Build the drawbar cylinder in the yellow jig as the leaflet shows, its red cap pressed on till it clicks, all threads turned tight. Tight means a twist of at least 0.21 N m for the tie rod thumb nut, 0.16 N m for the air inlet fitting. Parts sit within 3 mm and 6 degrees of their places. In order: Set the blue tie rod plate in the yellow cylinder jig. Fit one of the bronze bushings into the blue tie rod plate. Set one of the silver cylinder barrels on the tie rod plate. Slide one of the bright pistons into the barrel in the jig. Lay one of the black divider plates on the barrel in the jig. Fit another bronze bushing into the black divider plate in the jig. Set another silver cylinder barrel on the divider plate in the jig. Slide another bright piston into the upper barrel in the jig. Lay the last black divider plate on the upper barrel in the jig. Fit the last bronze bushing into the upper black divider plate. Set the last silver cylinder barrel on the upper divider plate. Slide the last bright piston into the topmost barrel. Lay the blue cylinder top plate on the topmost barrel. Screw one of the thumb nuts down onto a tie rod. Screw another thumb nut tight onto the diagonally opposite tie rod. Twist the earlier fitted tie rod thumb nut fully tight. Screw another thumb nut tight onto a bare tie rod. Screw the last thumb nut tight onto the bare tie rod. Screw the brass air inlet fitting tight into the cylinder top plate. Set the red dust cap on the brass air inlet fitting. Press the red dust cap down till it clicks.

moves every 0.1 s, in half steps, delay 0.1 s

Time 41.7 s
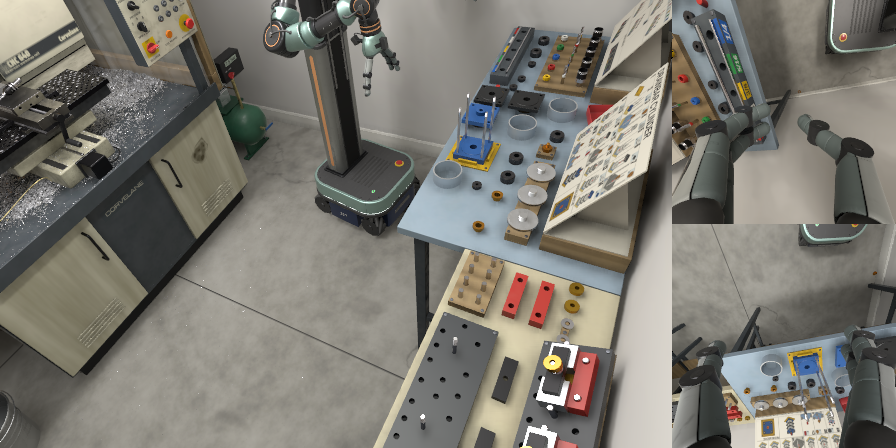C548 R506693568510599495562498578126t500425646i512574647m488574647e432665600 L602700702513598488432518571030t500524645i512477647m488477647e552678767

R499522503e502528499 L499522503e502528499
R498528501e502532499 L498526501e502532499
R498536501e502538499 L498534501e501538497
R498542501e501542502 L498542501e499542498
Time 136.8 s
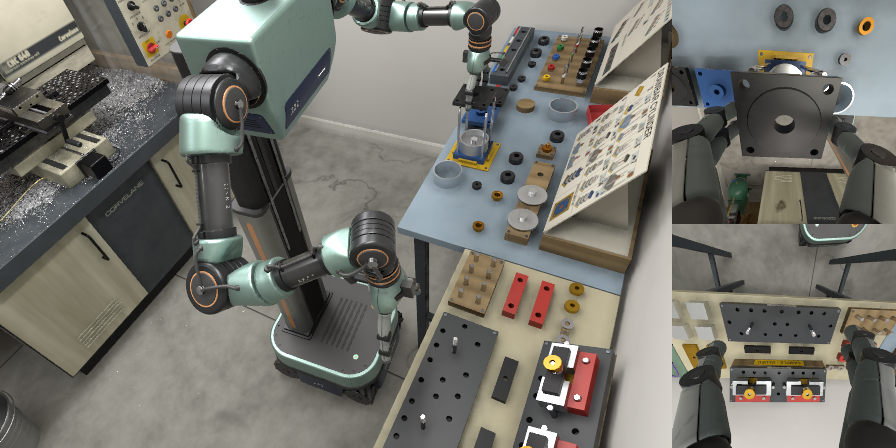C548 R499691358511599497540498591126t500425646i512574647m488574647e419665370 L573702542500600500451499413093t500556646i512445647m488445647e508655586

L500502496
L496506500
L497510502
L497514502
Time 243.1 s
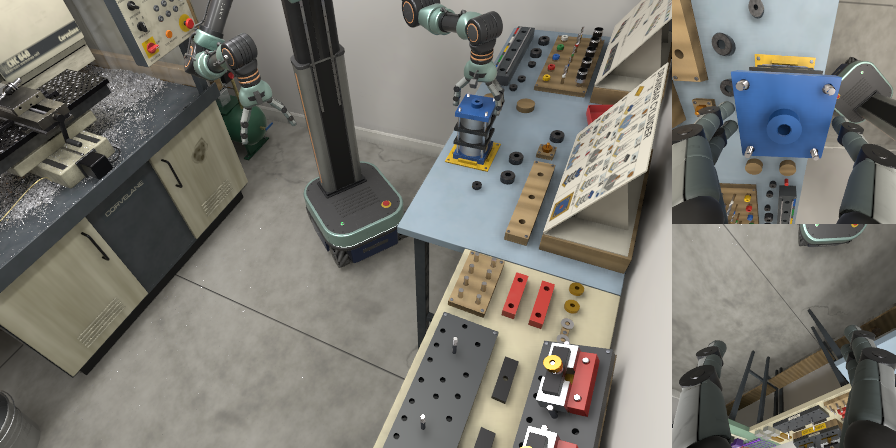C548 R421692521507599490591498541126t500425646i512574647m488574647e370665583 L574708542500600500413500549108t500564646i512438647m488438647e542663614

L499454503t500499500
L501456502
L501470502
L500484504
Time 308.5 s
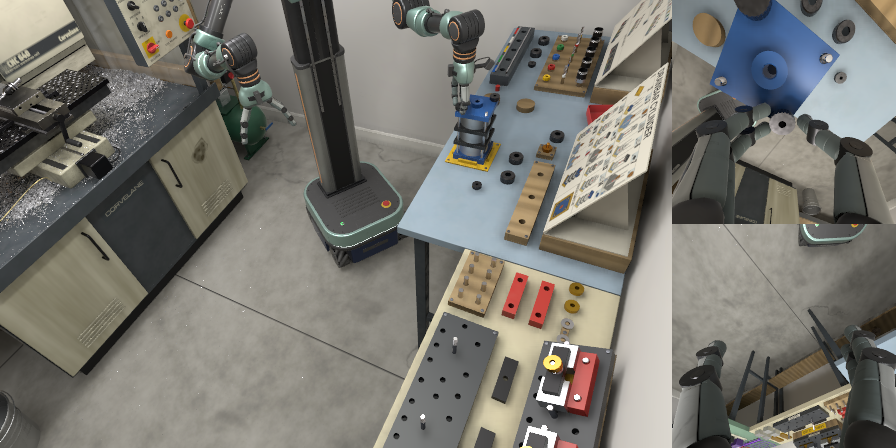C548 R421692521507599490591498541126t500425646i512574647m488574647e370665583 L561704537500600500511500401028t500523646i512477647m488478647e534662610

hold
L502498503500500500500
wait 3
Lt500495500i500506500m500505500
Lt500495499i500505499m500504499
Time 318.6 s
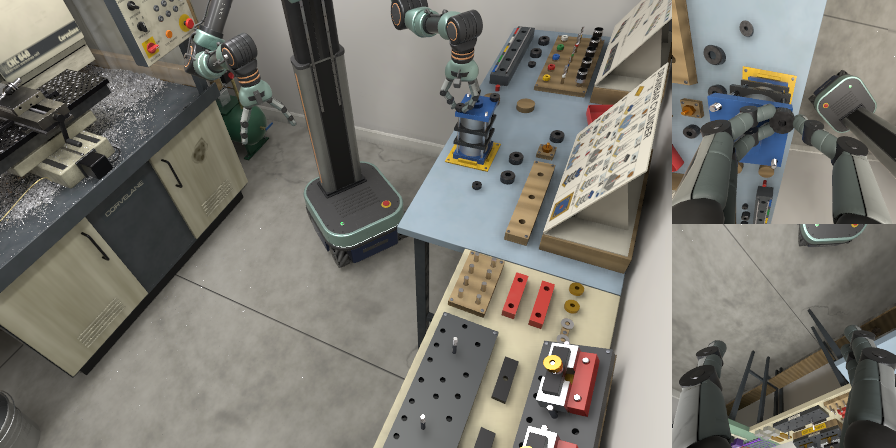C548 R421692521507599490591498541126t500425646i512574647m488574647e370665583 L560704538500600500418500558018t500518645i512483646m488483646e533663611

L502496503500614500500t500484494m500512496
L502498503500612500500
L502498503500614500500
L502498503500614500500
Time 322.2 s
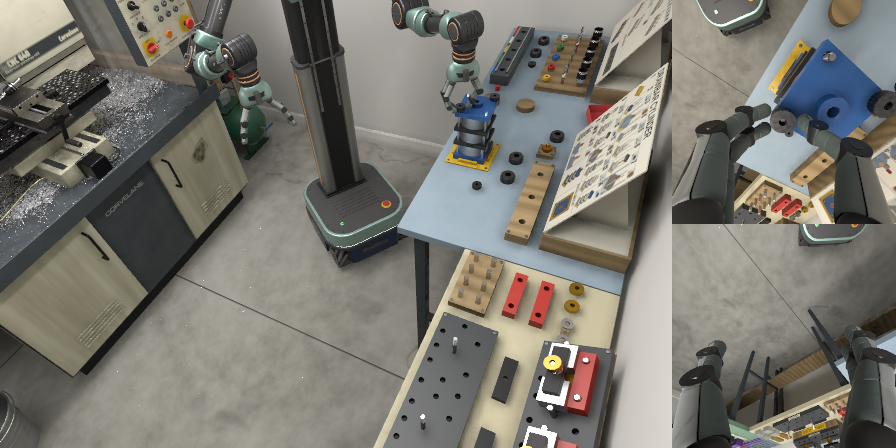C548 R421692521507599490591498541126t500425646i512574647m488574647e370665583 L561704538500600500597500525028t500523645i512478646m488478646e533662611

L500498504500386500500
L499498505500384500500
L498498504500384500500
L499498503500388500500
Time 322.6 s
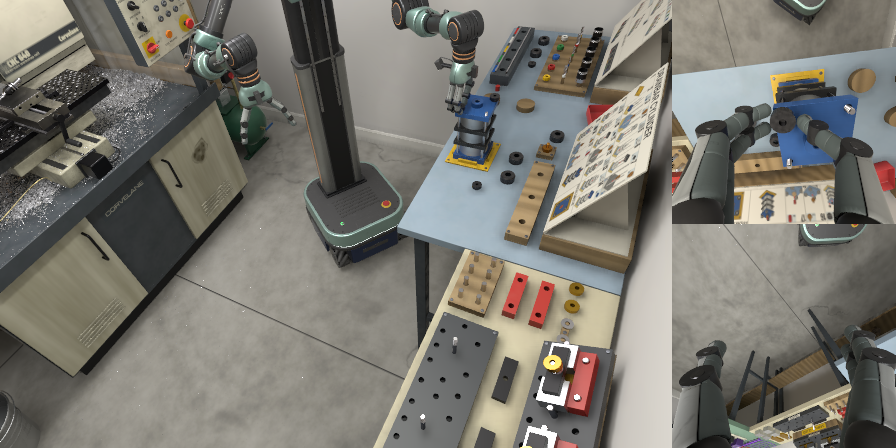C548 R421692521507599490591498541126t500425646i512574647m488574647e370665583 L561704538500600500545500589028t500523645i512478646m488478646e533663611

L499498503500388500500
L499498503500386500500
L499498503500386500500
L499498503500386500500
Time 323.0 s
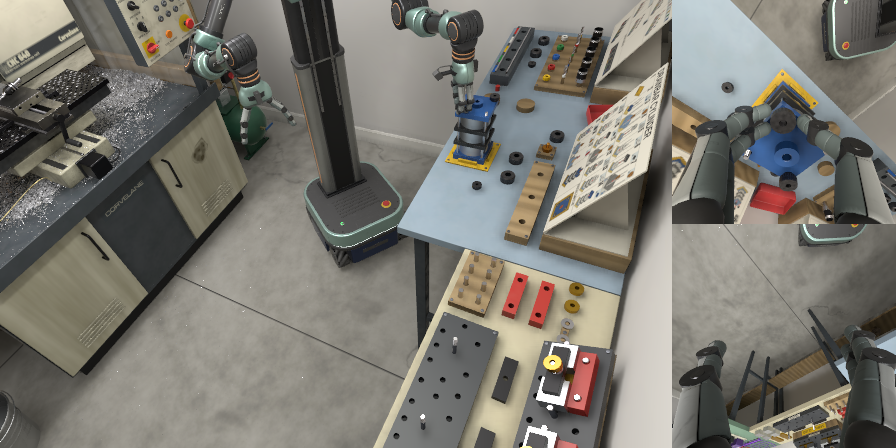C548 R421692521507599490591498541126t500425646i512574647m488574647e370665583 L560704538500600500456500590028t500523645i512478646m488478646e533663611

L499498503499384498500
L499498503499386498500
L499498503500384500500
L501500502500388500500
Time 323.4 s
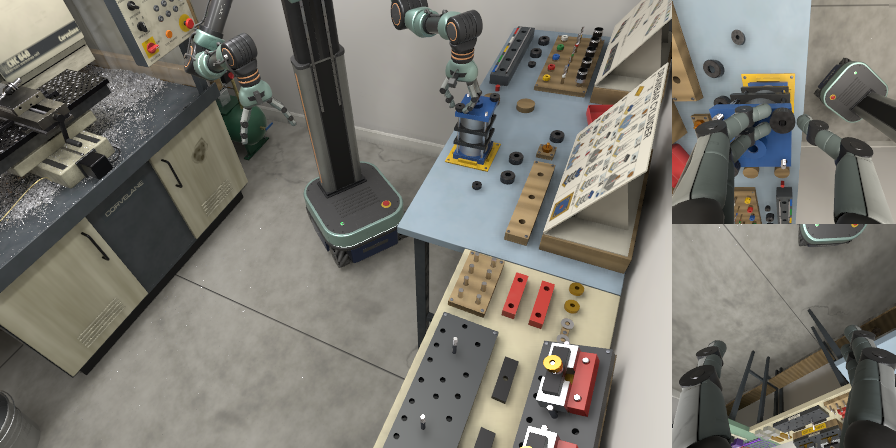C548 R421692521507599490591498541126t500425646i512574647m488574647e370665583 L560704538500600500407500537028t500523645i512478646m488478646e533663611

L501498502500386500500
L501498502500386500500
L501498502500386500500
L503498501500388500500
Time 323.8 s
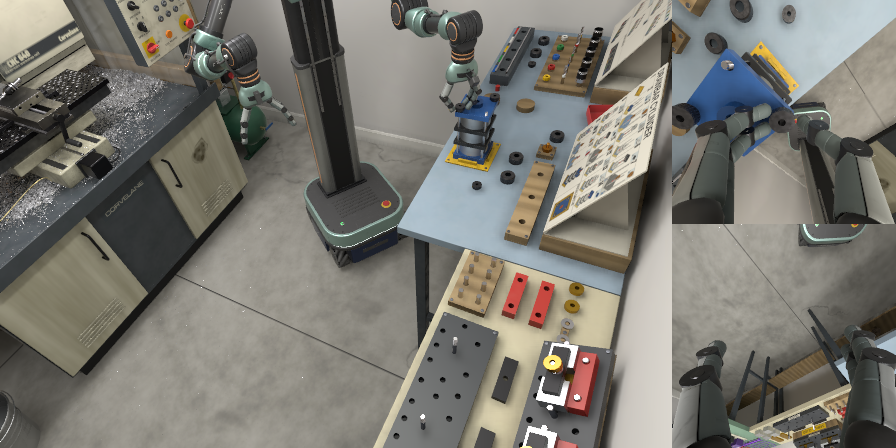C548 R421692521507599490591498541126t500425646i512574647m488574647e370665583 L560704538500600501416500446028t500523645i512478646m488478646e533662611

L503498501499388498500
L503498501499384498500
L502498503500384500500
L502498503500392500500
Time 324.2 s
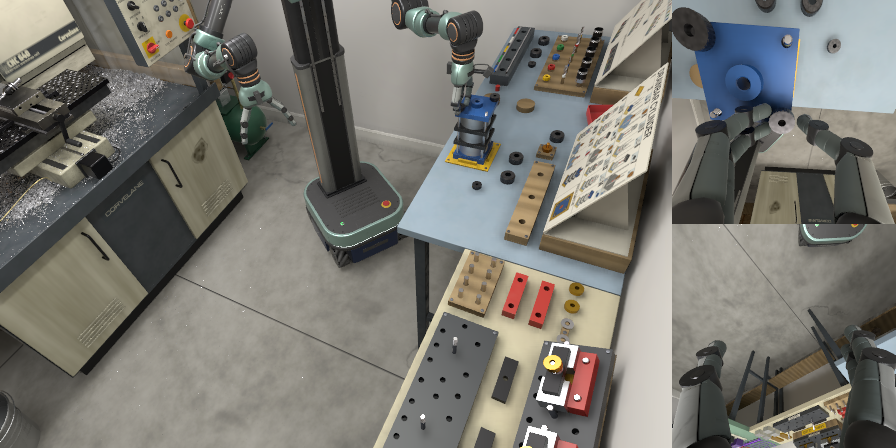C548 R421692521507599490591498541126t500425646i512574647m488574647e370665583 L561704537500600500483500402028t500523645i512478646m488478646e533662611

L502498503500432500500
L499498503500472500500
hold
hold
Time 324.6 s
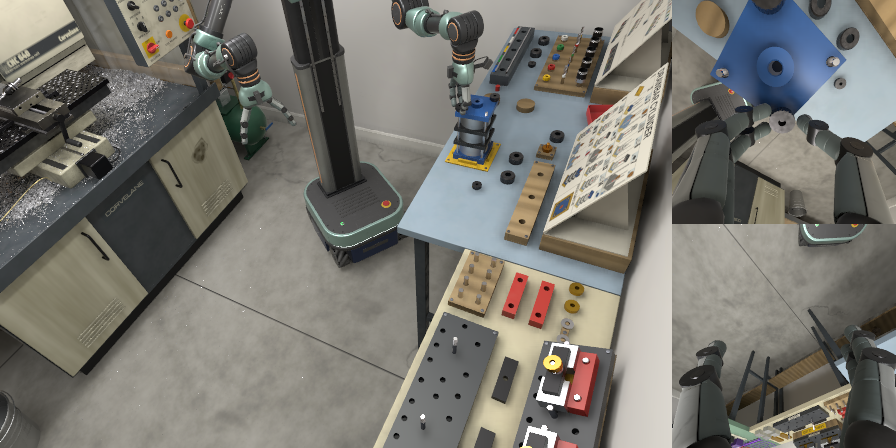C548 R421692521507599490591498541126t500425646i512574647m488574647e370665583 L561704537500600500514500401028t500523645i512478646m488478646e533662611

Lt500496500i500503500m500504500
L502498503t500495500i500504500m500505500
Li500504500
Lt500492497i500506498m500506498
Lt500481492i500514495m500514495
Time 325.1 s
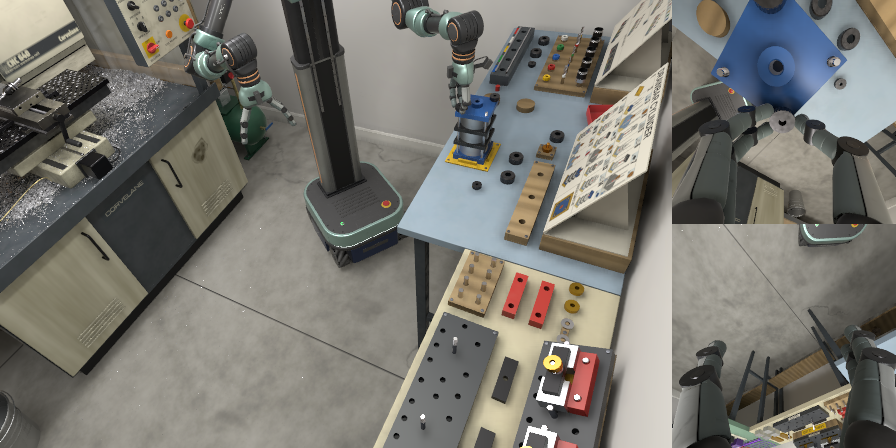C548 R421692521507599491591498541126t500425646i512574647m488574647e370665583 L561704537500600500513500401018t500518645i512482646m488483646e533662611

Lt500475488i500519493m500519492
L502498503500508500500t500478490i500516494m500517493
L500496504498546501500t500479491i500517494
L500496504498588501500t500481492i500515495m500515495
L499498505500612500500t500482492i500514495m500514495
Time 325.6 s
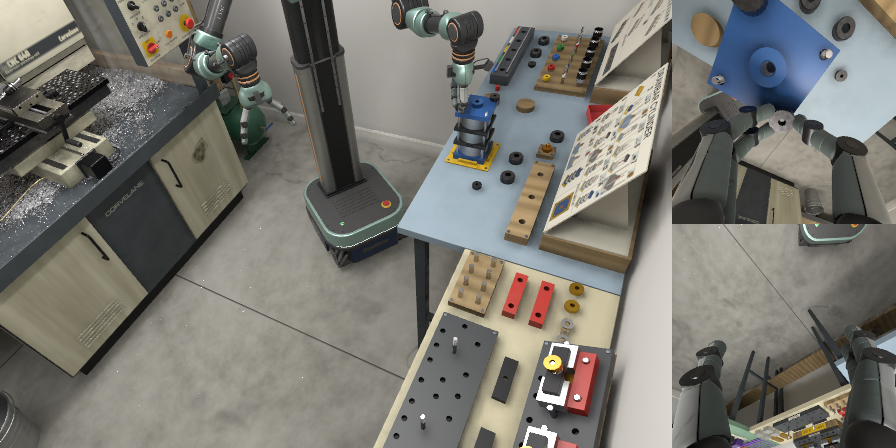C548 R421692521507599491591498541126t500425646i512574647m488574647e369665583 L560704537500600500480500402017t500517645i512482646m488483646e533662611

L499498505500614500500t500483493i500513496m500513496
L500498504498614501500t500484494i500512496m500512496
L500498504498614501500t500485494m500511496
L500498504500612500500t500486494i500511496
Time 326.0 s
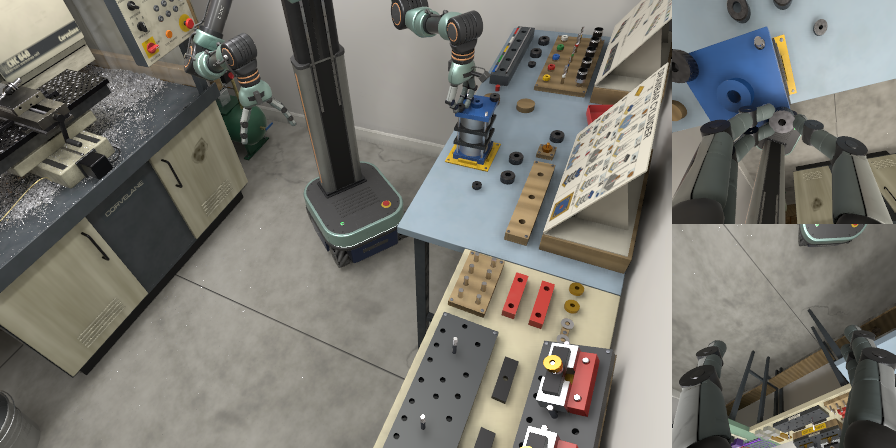C548 R421692521507599490591498541126t500425646i512574647m488574647e369665583 L560704538500600500409500458018t500518645i512482646m488483646e533663611

L500498504500614500500t500487495m500510497
L500498504500616500500i500510497
L500498504498616501500t500488495
L500498504498612501500i500509497m500509497
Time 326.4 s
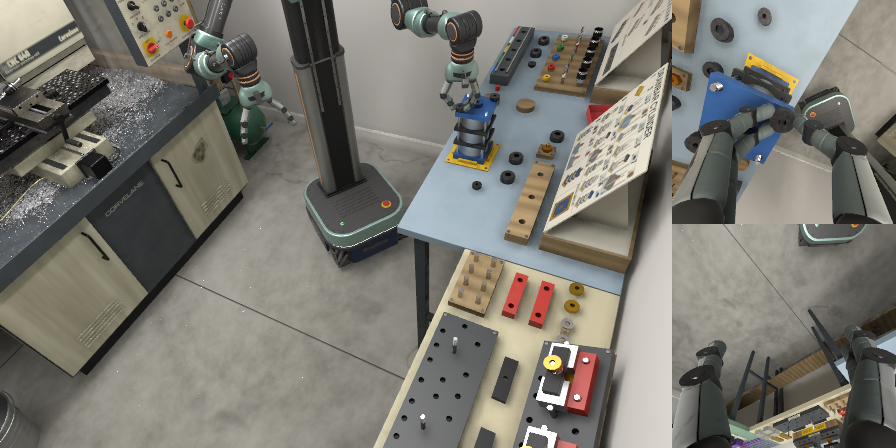C548 R421692521507599490591498541126t500425646i512574647m488574647e370665583 L560704538500600500405500530018t500518645i512482646m488483646e533663611

L500498504500612500500t500489496
L500498504500616500500
L499498503500616500500
L499498503500614500500
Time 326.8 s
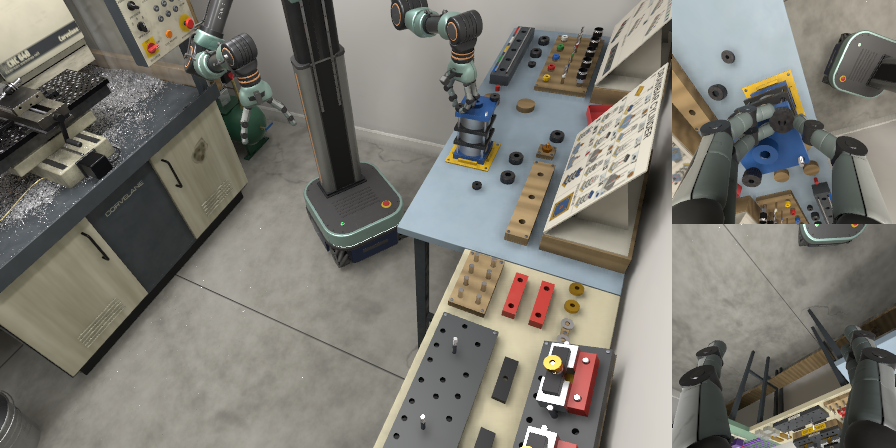C548 R421692521507599490591498541126t500425646i512574647m488574647e370665583 L561704538500600500457500590018t500518645i512482646m488483646e533663612

L499498503500614500500
L501498502501614502500
L499498503501616502500
L499498503500614500500
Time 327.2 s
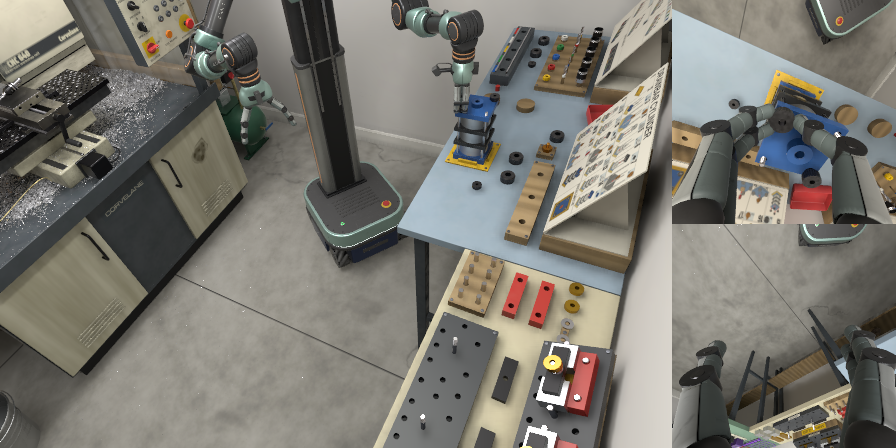C548 R421692521507599490591498541126t500425646i512574647m488574647e370665583 L561704538500600500548500588018t500518645i512482646m488483646e533663611

L499498503500614500500
L499498503500616500500t500490496i500508497m500508497
L499498503500616500500
L499498503500614500500
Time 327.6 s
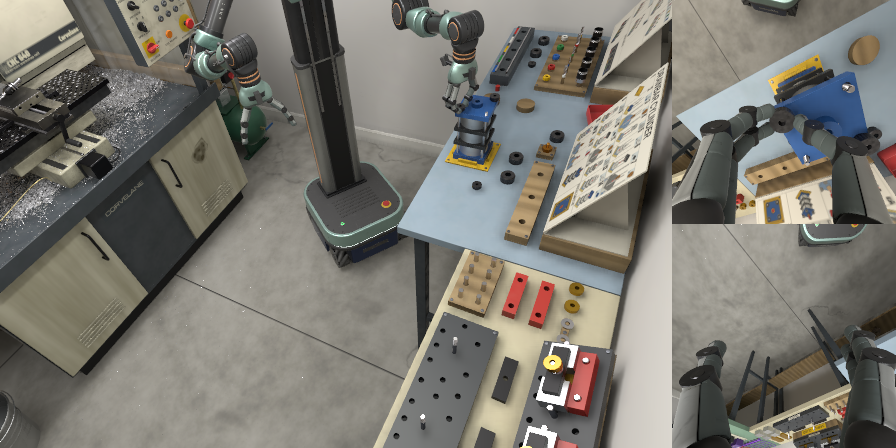C548 R421692521507599491591498541126t500425646i512574647m488574647e369665583 L561704538500600500597500524019t500518645i512482646m488483646e533663611

L499498503500616500500t500488495m500509497
L499498503500614500500t500487495i500509497
L499498503500612500500
L499498503500616500500t500486495m500510497
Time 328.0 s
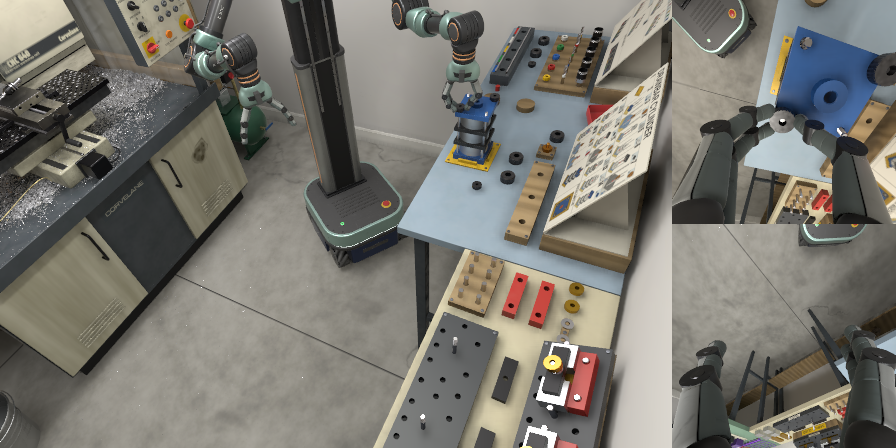C548 R421692521507599490591498541126t500425646i512574647m488574647e369665583 L561705538500600500583500444018t500518645i512482646m488483646e533663611

L499498503500610500500
L499498503500570500500
L500498504500524500500t500487495m500509497
hold
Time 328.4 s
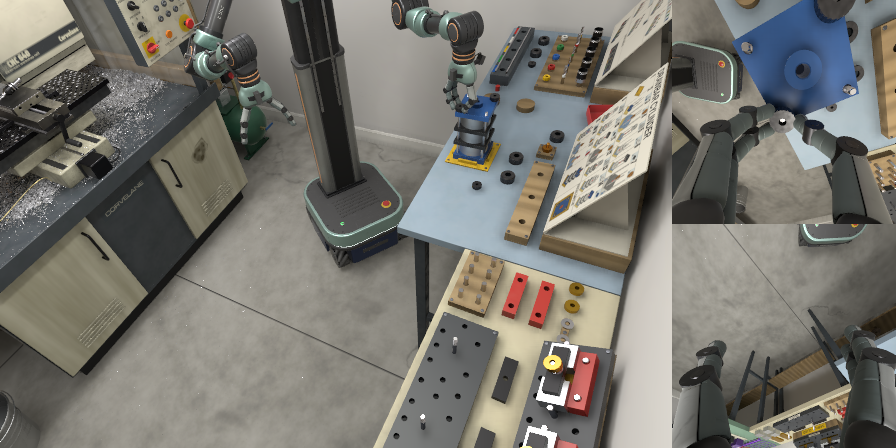C548 R421692521507599491591498541126t500425646i512574647m488574647e369665583 L561705538500600500553500416018t500518645i512482646m488483646e533662611

hold
L500498504500500500500t500494498i500504499m500504499
Lt500500501i500501500m500501500
Lt500501500i500499500m500499500
Lt500502500i500497500m500497500
Lt500502499i500497500m500497500
hold
Li500499500
Lm500498500
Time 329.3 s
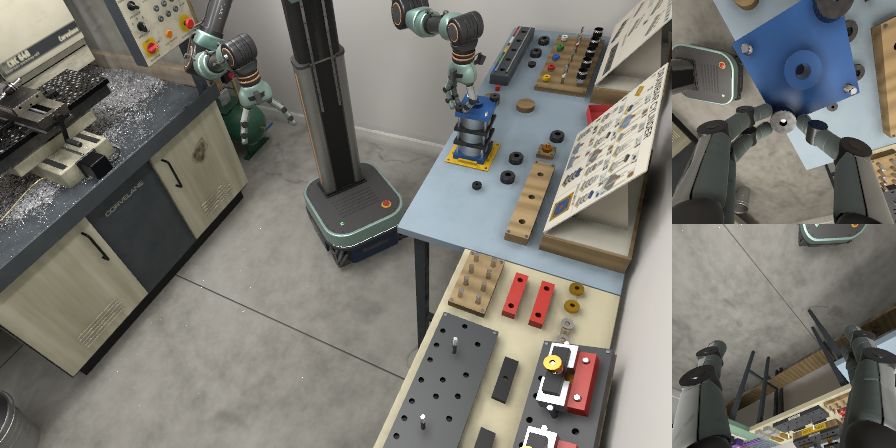C548 R421692521507599490591498541126t500425646i512574647m488574647e370665583 L561705538500600500553500415026t500522645i512479646m488480647e533662611

L502496503500476500500t500501500
L502496503500432500500i500499500
L502498503500400500500
L502498503499392498500
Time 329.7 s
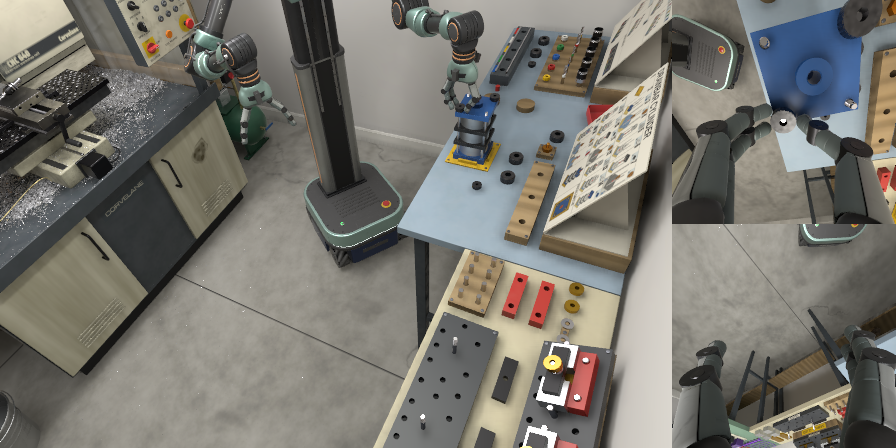C548 R421692521507599490591498541126t500425646i512574647m488574647e370665583 L561704538500600500588500453028t500523645i512478646m488478647e534662611

L500498504499390498500
L500498504500388500500
L500498504498390501500
L500498504500388500500
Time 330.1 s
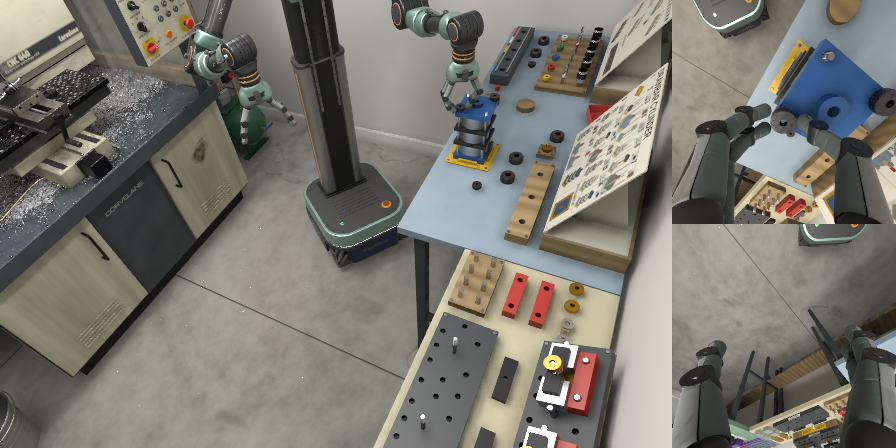C548 R421692521507599490591498541126t500425646i512574647m488574647e370665583 L561704538500600500597500522028t500523645i512478646m488478647e533663611

L500500504500388500500
L500498504500388500500
L499498505500390500500
L498498504500390500500
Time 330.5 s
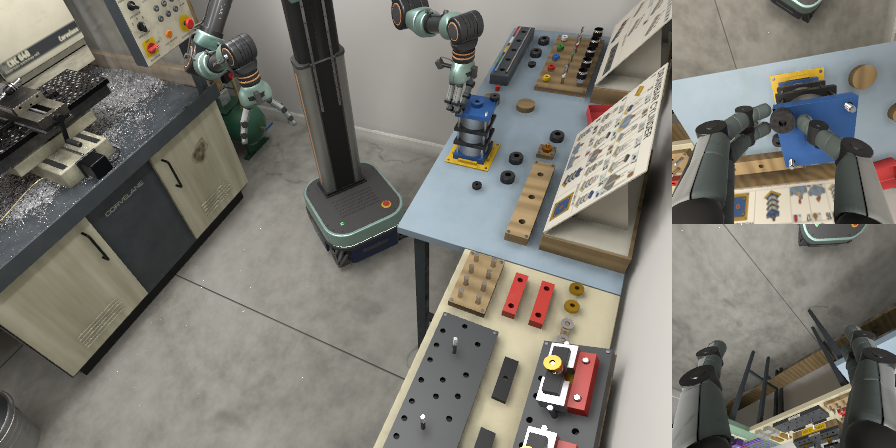C548 R421692521507599490591498541126t500425646i512574647m488574647e370665583 L561704538500600500542500591028t500523645i512478646m488478647e533663611

L498498504500388500500
L499498503500388500500
L499498503500388500500
L499498503500388500500
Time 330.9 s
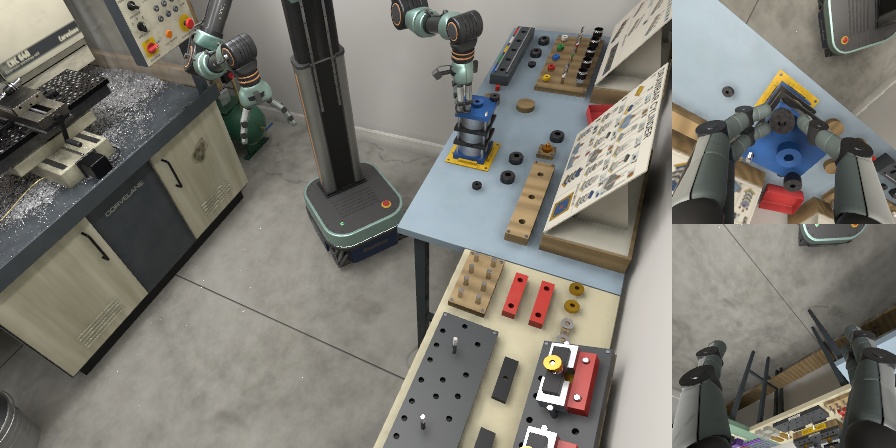C548 R421692521507599490591498541126t500425646i512574647m488574647e370665583 L560704538500600500463500593028t500523645i512478646m488478647e533663611

L499498503499388498500
L499498503499388498500
L499500503500390500500
L501500502500390500500
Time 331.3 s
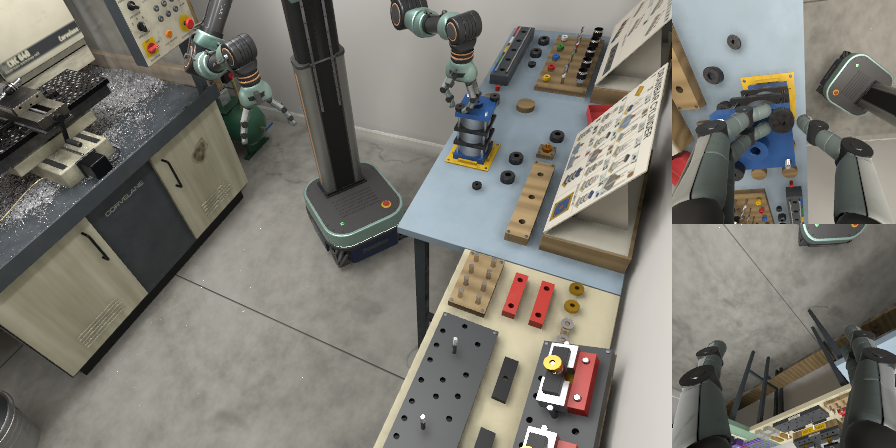C548 R421692521507599490591498541126t500425646i512574647m488574647e370665583 L560705538500600500407500537028t500523645i512478646m488478647e533663611

L503498501500390500500
L501498502500386500500
L501498502499388498500
L501498502499388498500
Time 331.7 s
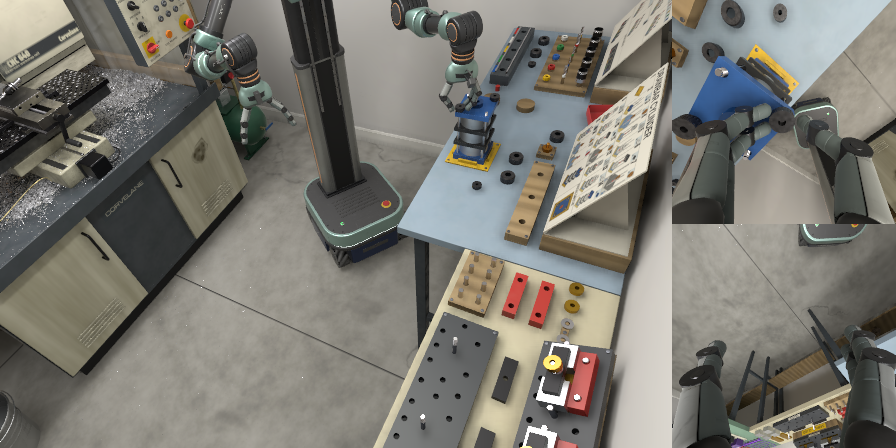C548 R421692521507599490591498541126t500425646i512574647m488574647e370665583 L560705538500600500410501457028t500523645i512478646m488478647e533663611

L501496502498390501500
L501498502498388501500
L503498501500388500500
L501498502500388500500
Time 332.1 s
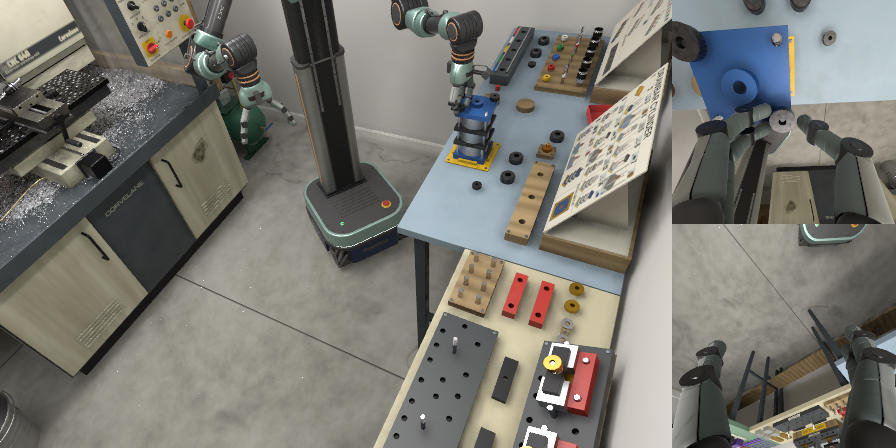C548 R421692521507599490591498541126t500425646i512574647m488574647e370665583 L560705538500600500460500408028t500523645i512478646m488478647e533663611

L502498503500414500500
L502498503500456500500
hold
hold
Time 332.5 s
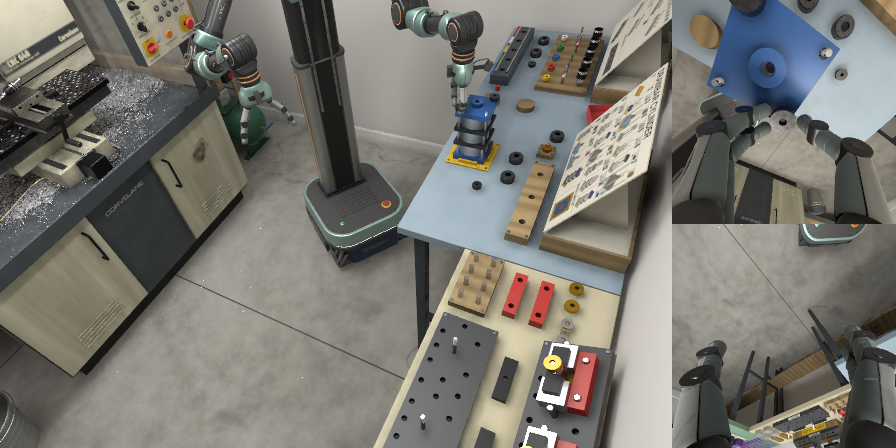C548 R421692521507599490591498541126t500425646i512574647m488574647e370665583 L561704538500600500499500400028t500523645i512478646m488478647e533663611

hold
Lt500496500i500504500m500505500
hold
Lt500496500i500504500m500505500
Lt500498500i500505500m500505500
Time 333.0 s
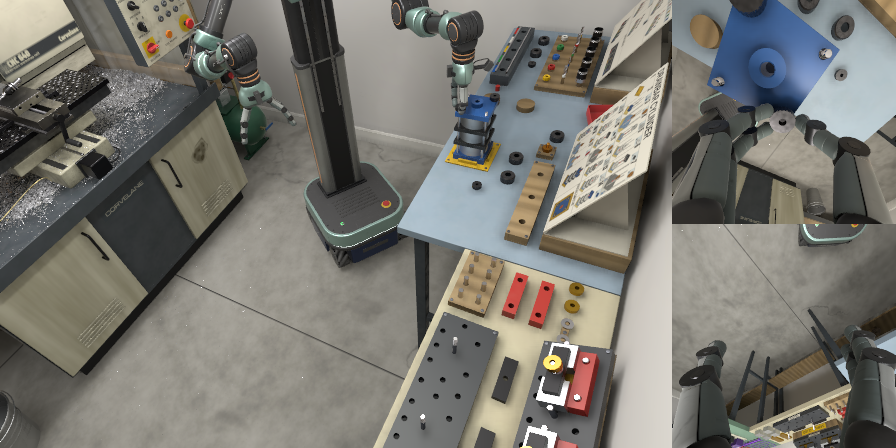C548 R421692521507599490591498541126t500425646i512574647m488574647e370665583 L561704538500600500499500400020t500519645i512482647m488483647e533662611

Lt500494498i500504499m500505498
Lt500482492i500513495m500514494
Lt500471485i500522490m500522490
Lt500469483i500524489m500524489
L499498503500524500500i500524489m500525488
L499498503500568500500
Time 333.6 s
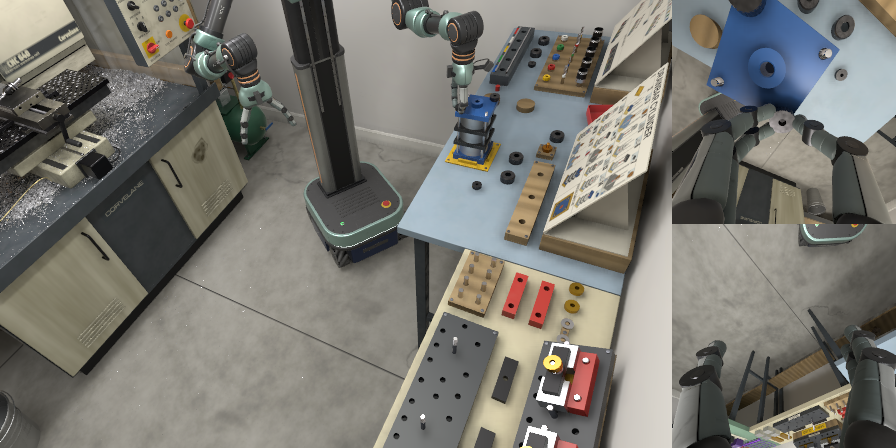C548 R421692521507599490591498541126t500425646i512574647m488574647e370665583 L561705538500600500486500401017t500517644i512483646m488484646e533662611

L499498503500600500500
L499498503500614500500
L499498503498614501500
L500498504498612501500
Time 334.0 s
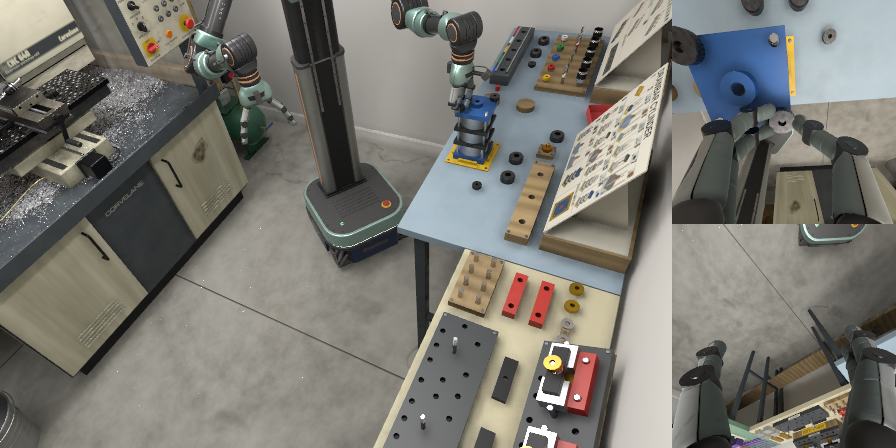C548 R421692521507599490591498541126t500425646i512574647m488574647e370665583 L560705538500600500424500435017t500517644i512483646m488484646e533662611

L500498504498612501500
L499498503500612500500
L499498503500610500500
L500498504500612500500
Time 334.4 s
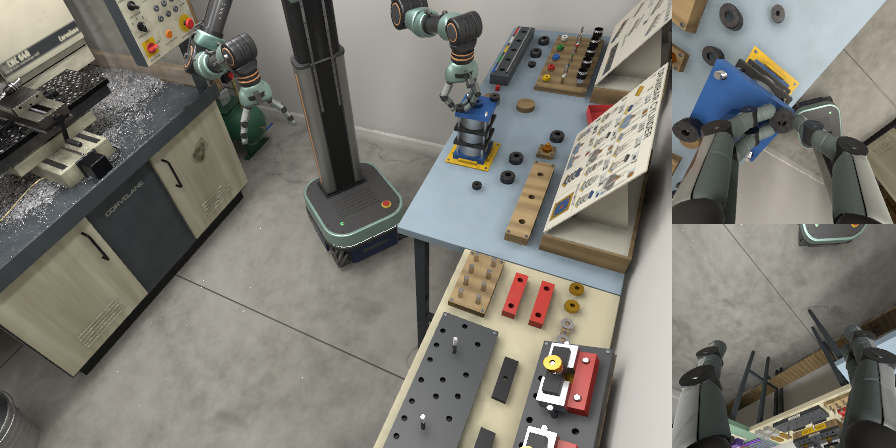C548 R421692521507599490591498541126t500425646i512574647m488574647e370665583 L560705538501600500401500510017t500517644i512483646m488484646e533663611

L500498504498614501500
L500498504499612503500
L500498504501614502500
L500498504500612500500
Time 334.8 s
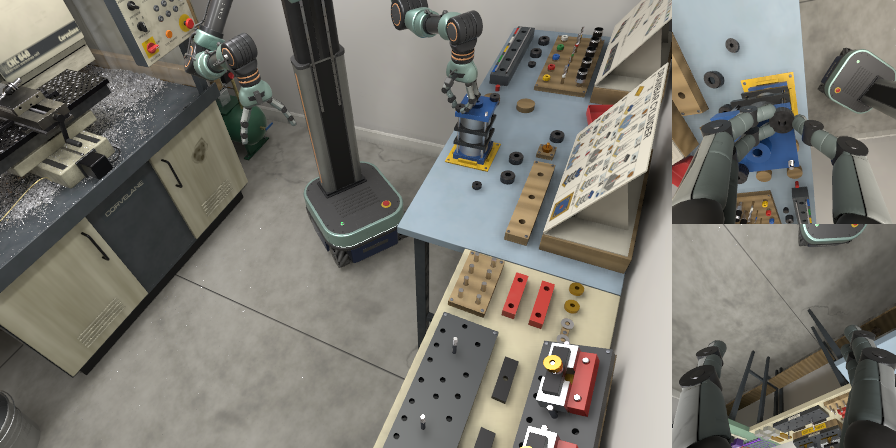C548 R421692521507599490591498541126t500425646i512574647m488574647e370665583 L561705538500600500440500580017t500517644i512483646m488484646e533663612

L500498504500614500500
L500498504500614500500
L500498504500612500500
L500498504500614500500
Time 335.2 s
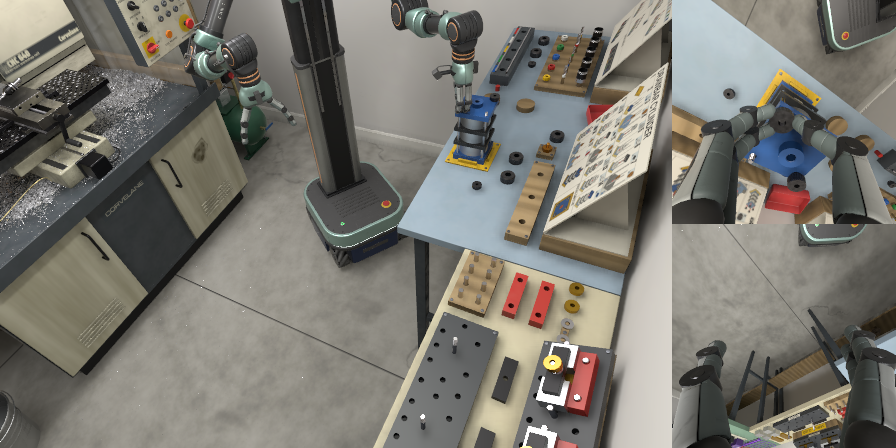C548 R421692521507599491591498541126t500425646i512574647m488574647e369665583 L561705538500600499528501596017t500517644i512483646m488484646e533664612

L500498504500590500500
L500498504503544501500
hold
L499498505500502500500
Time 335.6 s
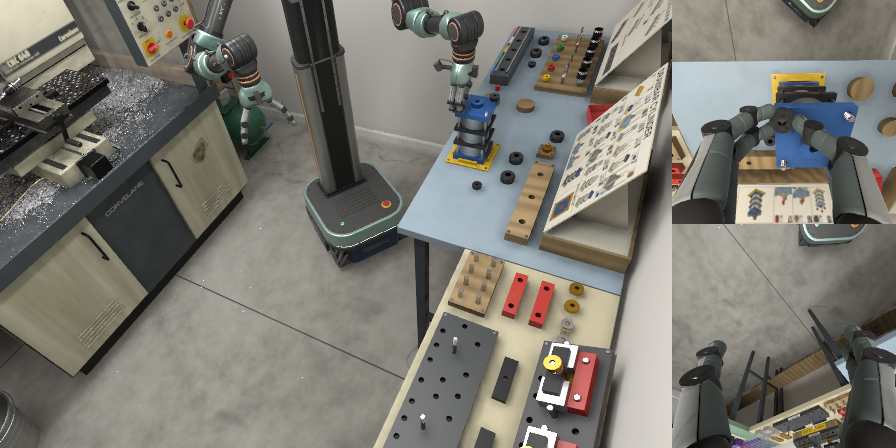C548 R421692521507599491591498541126t500425646i512574647m488574647e369665583 L561705538500600500555500583017t500517644i512483646m488484646e533663611

hold
hold
L499498505500534500500
L500498504502562499500
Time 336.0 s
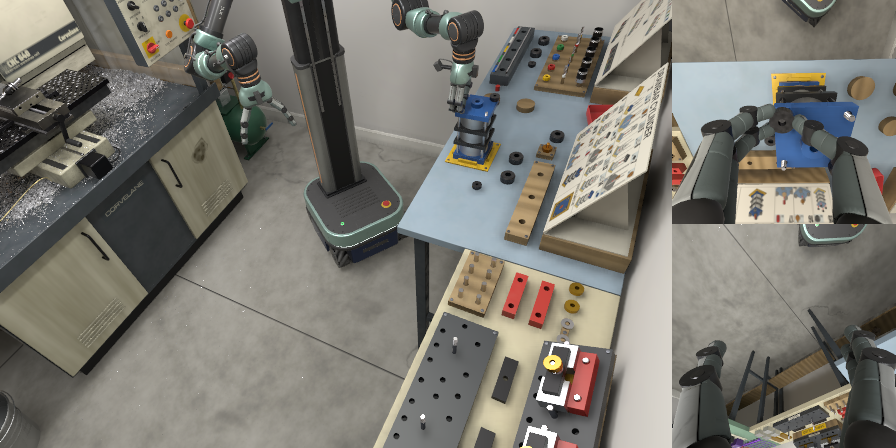C548 R421692521507599491591498541126t500425646i512574647m488574647e369665583 L561705538500600499568500573016t500517644i512483646m488484646e533663612

L500498504502548499500
hold
L499498505500504500500
hold
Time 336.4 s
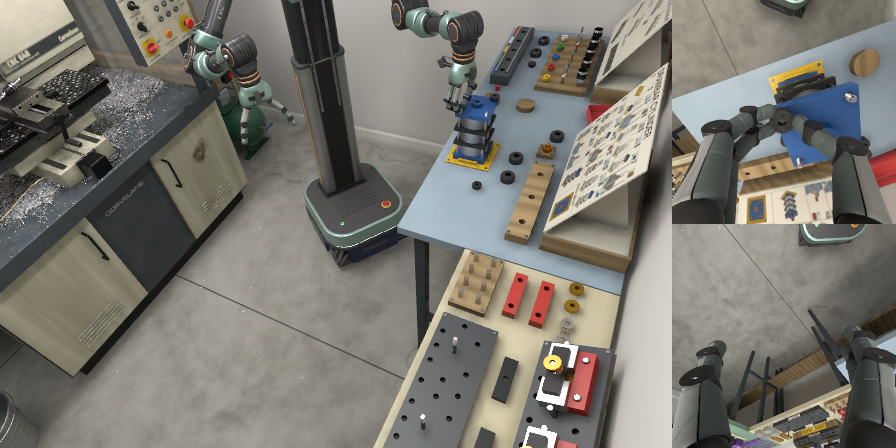C548 R421692521507599491591498541126t500425646i512574647m488574647e369665583 L561705538500600500578500563017t500518644i512483646m488484646e533663612

Lt500477489i500519492m500519492
Lt500492497i500507498m500507498
Lt500501500i500499500m500499500
Lt500502500i500498500m500498500
Lt500503500i500497500m500497500
L500498504t500503500i500496500m500497500
L502494503t500505500i500495500m500494500
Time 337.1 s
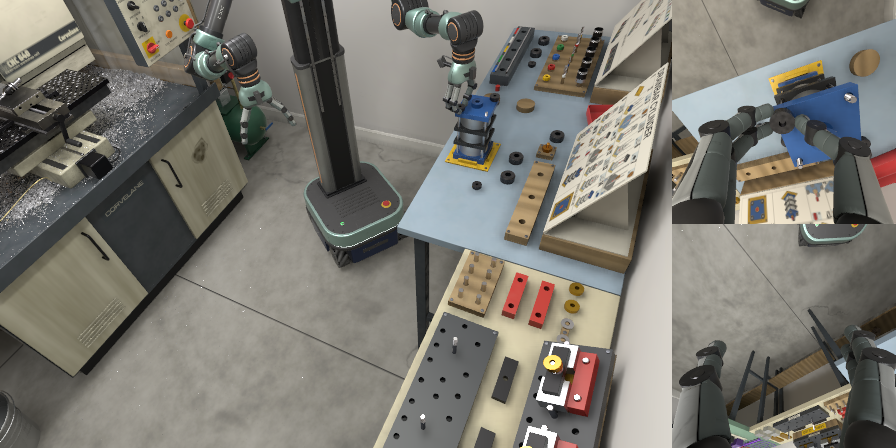C548 R421692521507599490591498541126t500425646i512574647m488574647e369665583 L561705538500600500578500563024t500521645i512480646m488480647e533663612

L502482503m500494500
L502470503500498500500t500503501m500496500
L505466504500494500500m500499500
L510468505500486500500
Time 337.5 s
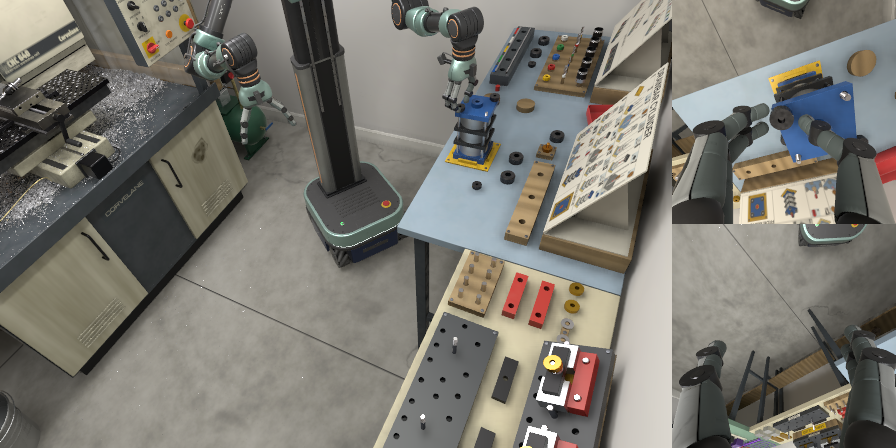C548 R421692521507599490591498541126t500425646i512574647m488574647e370665583 L561701539500600500577500564033t500526645i512476646m488475647e534662611

L521480508500470500500
L531492509500454500500
L538498512500442500500
L542500515498438501500
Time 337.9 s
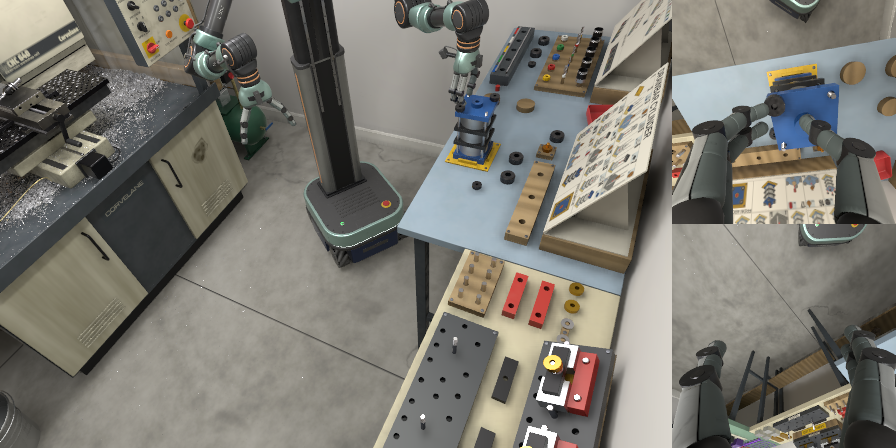C548 R421692521507599490591498541126t500425646i512574647m488574647e370665583 L566698540500600500559500581034t500526646i512475646m488475647e538661611

L544498515498436501500
L542498515500436500500
L540498513500436500500
L543498514500434500500
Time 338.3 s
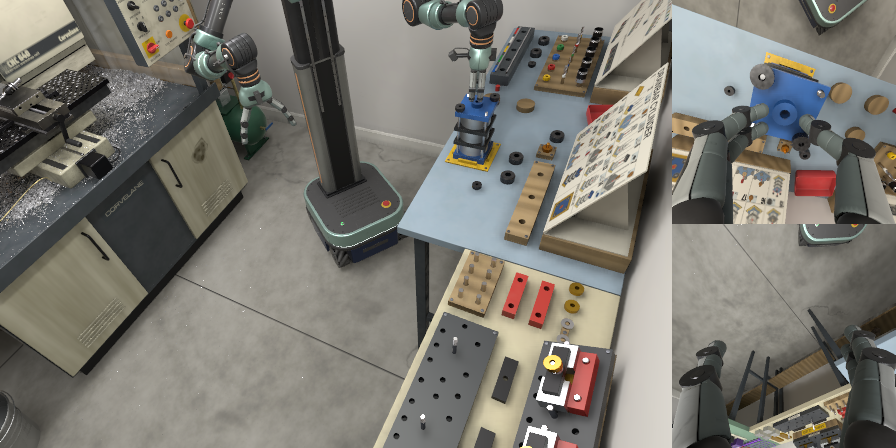C548 R421692521507599490591498541126t500425646i512574647m488574647e370665583 L576698543500600500509500600034t500526646i512475646m488475647e544661613

L543498514500434500500
L542498515500436500500
L536498513500444500500
L531500512500452500500
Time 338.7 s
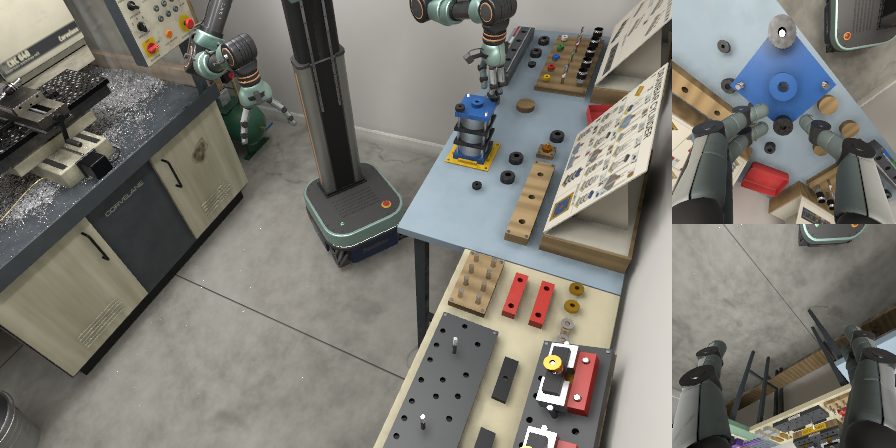C548 R421692521507599490591498541126t500425646i512574647m488574647e369665583 L585698545500600500464500593034t500526646i512475646m488475647e550659614

L520506509500468500500
L510510505499484498500
L504508502499494498500
hold
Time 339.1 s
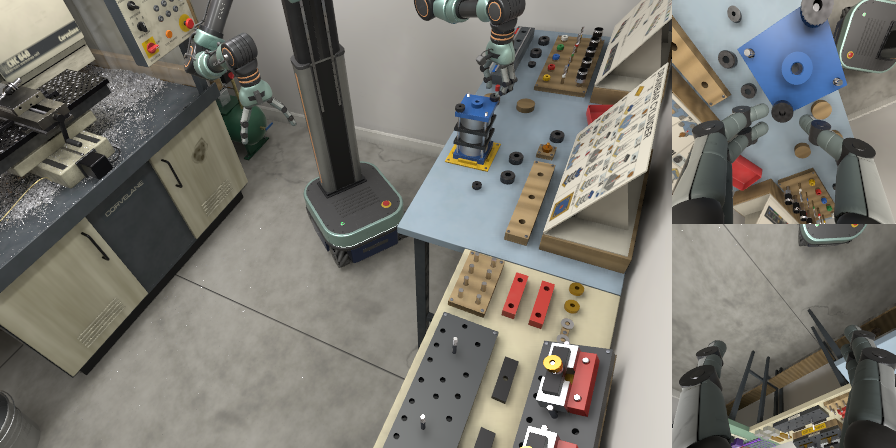C548 R421692521507599490591498541126t500425646i512574647m488574647e369665583 L588700546500600500450500586034t500526646i512475646m488475647e552659615

hold
L499498503
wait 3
L497508502t500497499i500501500m500502500
L497518502t500492498i500505499m500506499
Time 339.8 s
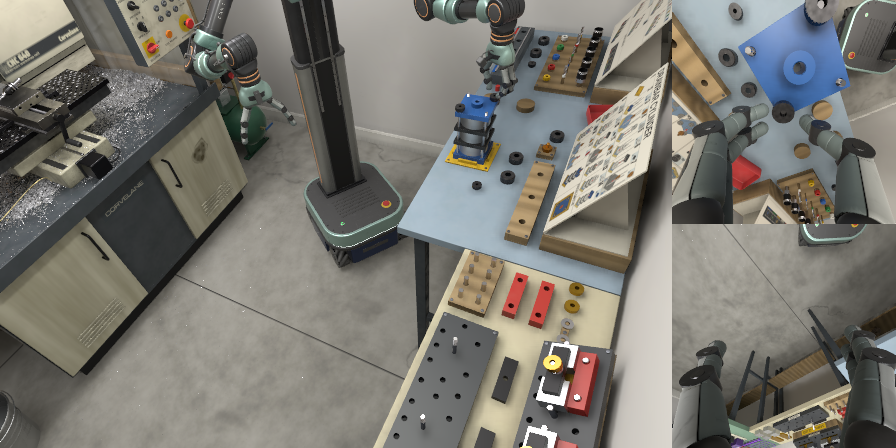C548 R421692521507599490591498541126t500425646i512574647m488574647e370665583 L587701546500600500450500586031t500524645i512476646m488476647e552659615

L497524502t500497500i500502500m500502500
L498520501t500502500i500500501
L499512503t500504501
Li500499500
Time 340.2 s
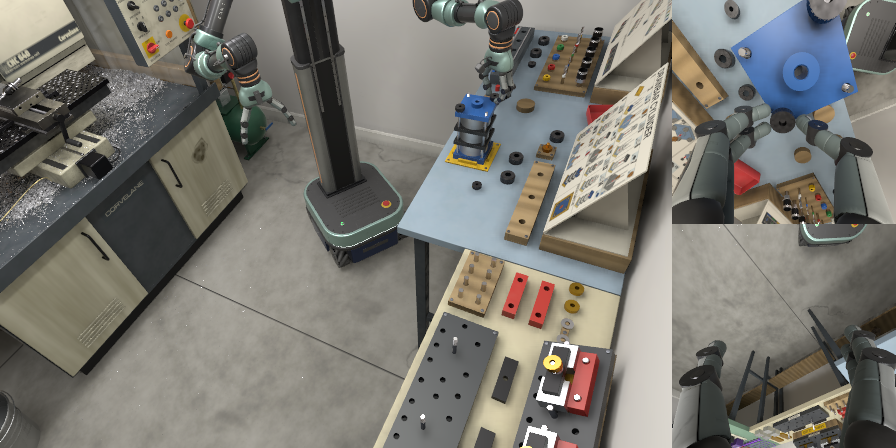C548 R421692521507599490591498541126t500425646i512574647m488574647e370665583 L587705545500600500450500586030t500524645i512477647m488478646e551660616

Lm500499500
hold
Lt500496500i500504500m500504500
Lt500495500
Lt500495500i500505500m500505500
Lt500495500i500505500m500505500
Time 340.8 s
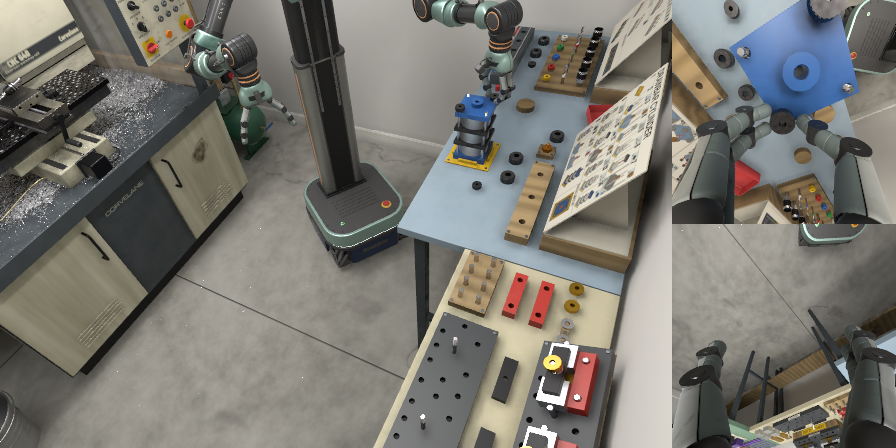C548 R421692521507599490591498541126t500425646i512574647m488574647e370665583 L587705546500600500450500586024t500521645i512480647m488480647e551660616

Lt500501500i500505500m500499500
Lt500501500i500502500m500499500
Lt500487495i500508497m500510497
Lt500476490i500516493m500519493
L499498503500506500500t500479491m500517494
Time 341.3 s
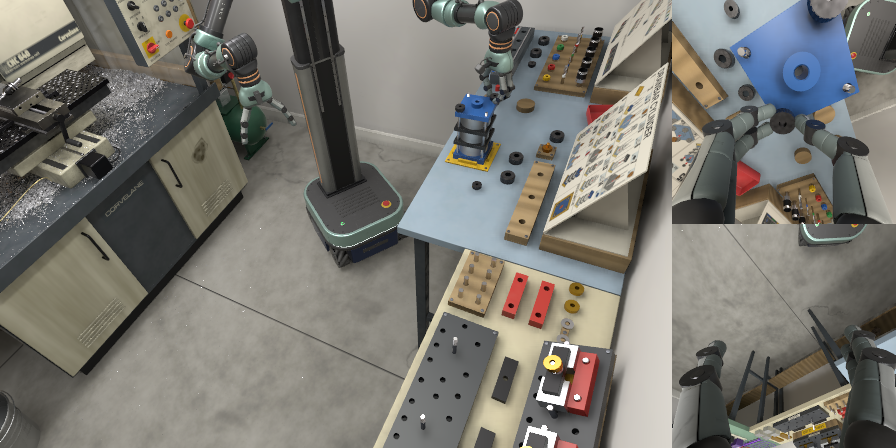C548 R421692521507599490591498541126t500425646i512574647m488574647e370665583 L587705546500600500450500586018t500518645i512484646m488482646e551660616

L499496503500534500500t500477489i500517493m500518493
L499496503500564500500t500476488i500518492m500520492
L500498504498578501500i500519492
L502496503498582501500t500473486i500521491m500522491
